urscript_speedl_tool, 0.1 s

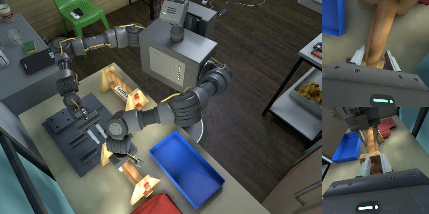R -269 915 455, 62 40 -67, -74 1 -68, 28. L -153 962 355, 1 100 0, -74 0 -68, 57. Base. Camera 1880, 0 83 56, 100 0 0

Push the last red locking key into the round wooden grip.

speedl(in_tool([-0.001, -0.011, -0.100, 0.01, -0.51, 0.02]), a=5) # right
rq_move(189) # right
speedl(in_tool([0.000, 0.000, 0.000, 0.00, 0.00, 0.00]), a=5) # left
rq_move(92) # left
set_base([0.000, 0.000, 0.00])
